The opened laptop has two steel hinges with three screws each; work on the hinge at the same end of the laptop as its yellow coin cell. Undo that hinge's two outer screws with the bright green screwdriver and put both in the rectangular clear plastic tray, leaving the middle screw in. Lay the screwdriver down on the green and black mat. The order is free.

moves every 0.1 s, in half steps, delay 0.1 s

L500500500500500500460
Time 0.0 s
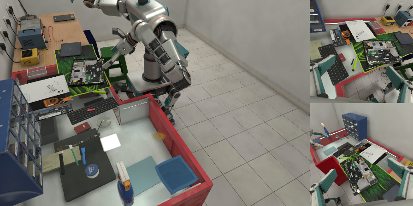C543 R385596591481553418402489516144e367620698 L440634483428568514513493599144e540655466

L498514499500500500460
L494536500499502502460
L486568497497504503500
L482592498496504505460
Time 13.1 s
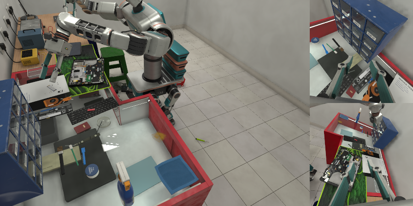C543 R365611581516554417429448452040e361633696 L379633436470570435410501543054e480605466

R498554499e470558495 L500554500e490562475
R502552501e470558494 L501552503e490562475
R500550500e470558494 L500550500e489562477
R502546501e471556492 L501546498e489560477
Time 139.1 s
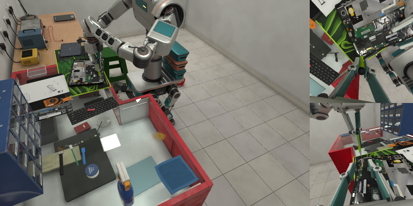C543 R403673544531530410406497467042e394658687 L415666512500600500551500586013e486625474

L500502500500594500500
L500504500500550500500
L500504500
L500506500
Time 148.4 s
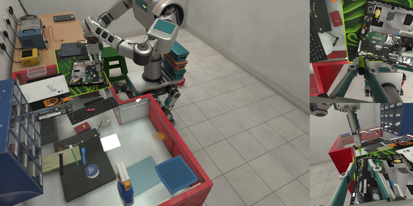C543 R403673545531530410406497467042e394658687 L415667512500600500472500596013e487619472

L501510498500356500500
L501510498500354500500
L501510498500354500500
L501510498500356500500
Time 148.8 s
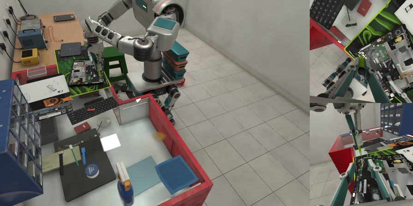C543 R403673545531530410406497467042e394658687 L415667512499600500406499534013e488610470

L501510498500356500500
L501510498501356498500
L501510498501356498500
L501510498501356498500
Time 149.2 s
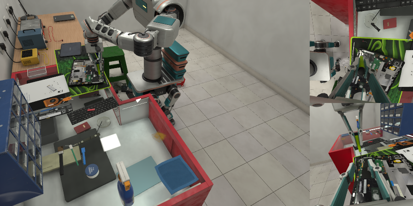C543 R403673545531530410406497467042e394658687 L415667512499600500412499453013e488603470

L501510498501356498500e497472501
L501510498501356498500
L501510498501354498500
L501510498500354500500
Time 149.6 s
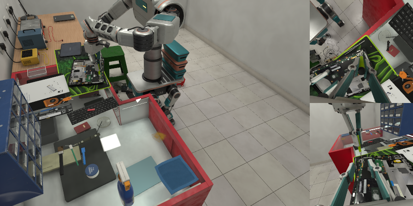C543 R403673545531530410406497467042e394658687 L415667512499600500466500406013e488599470

L503510499500356500500
L503510499500356500500
L501510498501356498500
L501510498501356498500
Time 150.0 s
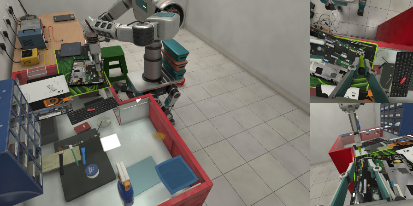C543 R403673545531530410406497467042e394658687 L415667512499600500547500412013e488593470

L501510498501356498500
L503510499500356500500
L503510499500356500500
L503510499500362500500
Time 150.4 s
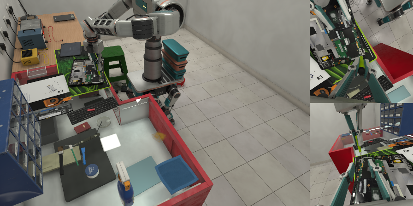C543 R403673545531530410406497467042e394658687 L415667512500600500597500476013e487586472

L503504499500402500500
L500498500500454500500
L500496500500528500500
L500496500500584500500
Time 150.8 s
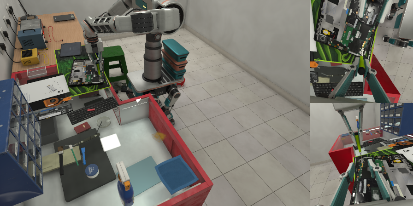C543 R403673544531530410406497467042e394659687 L415667512500600500593500536013e487580473

L500498500500622500500
L500500500500636500500
L500502500500640500500
L500500500500642500500
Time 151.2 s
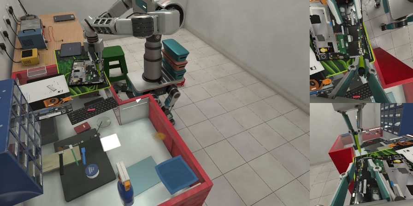C543 R403673544531530410406497467042e394658687 L415666512500600500595500468013e488587471

L500500500500642500500
L501500498498642499500
L500502500498642499500
L500502500498642499500
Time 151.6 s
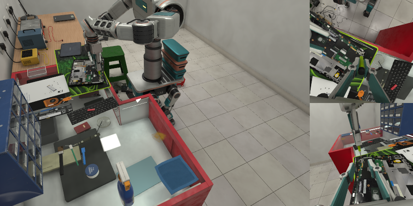C543 R403673544531530410406497467042e394658687 L415666512500600500549500413013e488592470

L500502500500640500500
L500500500500640500500
L500500500500640500500
L499500502498642499500
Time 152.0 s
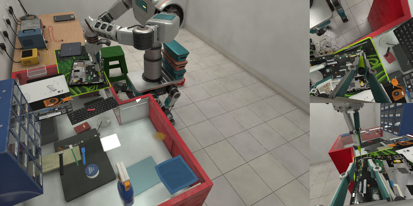C543 R403673544531530410406497467042e394658687 L415666512500600500468500405013e488598470

L500500500498642499500
L500502500498642499500
L500500500500642500500
L500502500500642500500
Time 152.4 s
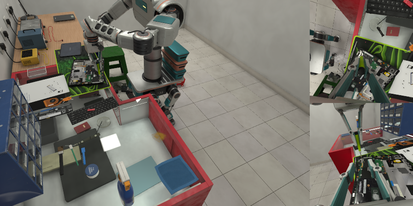C543 R403673544531530410406497467042e394658687 L415666512500600500405500470013e488606470

L500500500500642500500
L500500500498640499500
L500500500498640499500
L500500500498642499500
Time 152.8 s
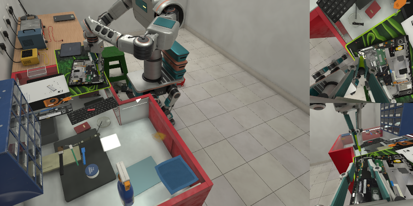C543 R403673544531530410406497467042e394658687 L415666512500600500409500542013e488611470

L500502500500642500500
L500500500500642500500e496548511
L500500500500640500500
L500500500500640500500
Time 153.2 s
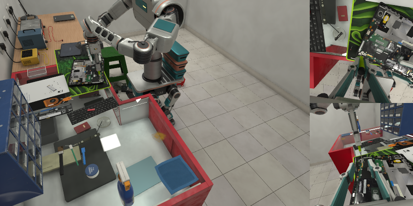C543 R403673544531530410406497467042e394658687 L415666512500600500480500598013e487620472

L500502500498642499500
L501502498498642499500
L500500500498642499500e491548520
L500500500500634500500
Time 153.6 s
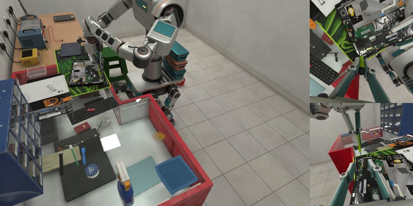C543 R403673544531530410406497467042e394658687 L415666512500600500551500586013e486625474

L500502500500594500500
L500504500500550500500
L500506500
L500506500
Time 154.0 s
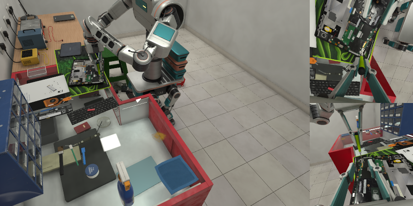C543 R403673544531530410406497467042e394658687 L415667512500600500591500541013e485632477

L500508500
L500510500
hold
hold
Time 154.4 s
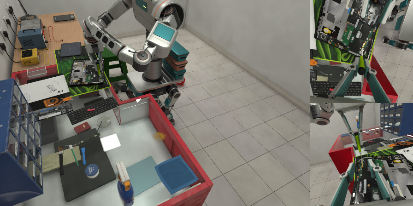C543 R403673545531530410406497467042e394658687 L415667512500600500592500539013e485632477

hold
L500510500500452500500
L500510500500406500500
L500510500500370500500e508468484
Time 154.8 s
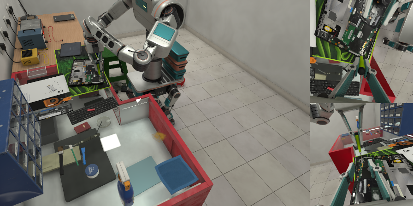C543 R403673545531530410406497467042e394658687 L415667512500600500587501550013e485632477

L501510498500360500500e508466484
L501510498500356500500
L501510498500354500500
L501510498500354500500
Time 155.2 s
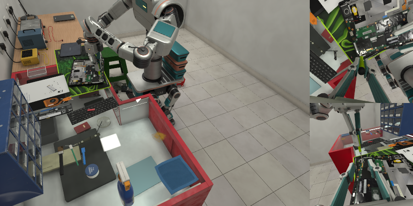C543 R403673545531530410406497467042e394659687 L415667512500600500524500597013e486625474

L501510498500356500500
L501510498500356500500
L501510498500356500500e505466493
L501510498500356500500e502468494
